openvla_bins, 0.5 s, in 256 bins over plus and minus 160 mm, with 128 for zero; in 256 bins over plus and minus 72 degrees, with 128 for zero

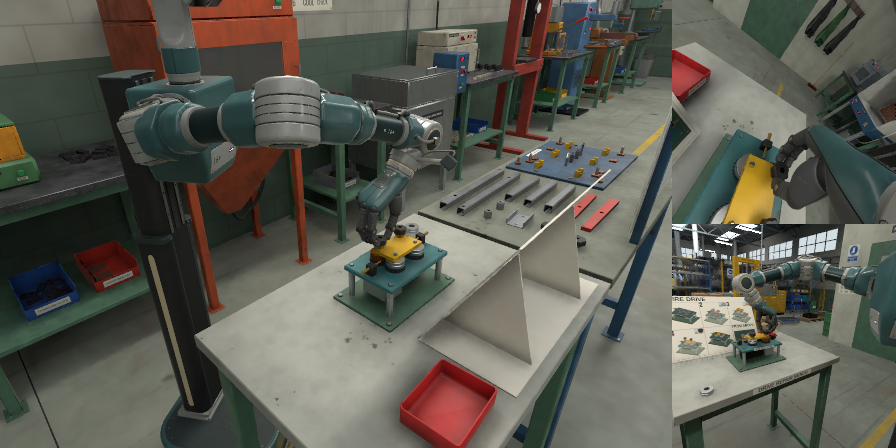R 93 28 855, 2 88 47, -83 28 -49, 20, tips 15 29 124, 23 64 125, 6 64 125, -10 43 56, -22 42 51. Base. Camera 566, -3 -89 -46

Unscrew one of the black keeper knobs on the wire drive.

128 128 127 129 142 136 63 127 114 132 129 135 130 128 135 131 128 128 128 128 128 128 128 128 128
